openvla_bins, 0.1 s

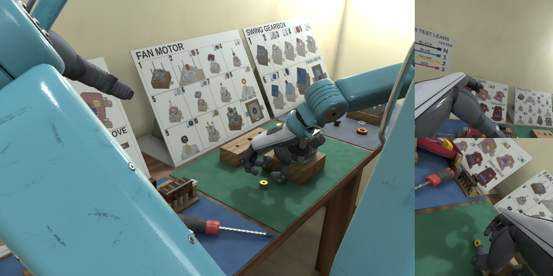R 128 90 884, -2 90 43, -93 -18 32, 15, tips 18 26 106, 17 68 108, 7 44 74. L -132 -63 382, 32 11 94, 89 32 -33, 96, tips 15 12 123, 21 -106 124, 4 -106 125. Base. Camera 484, 2 -90 -43

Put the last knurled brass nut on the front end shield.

128 132 130 128 128 128 39 128 128 128 128 128 128 128 128 128 128 128 128 128 128 128 255 128 128 128 128 128 128 128 128 128 128 128 128
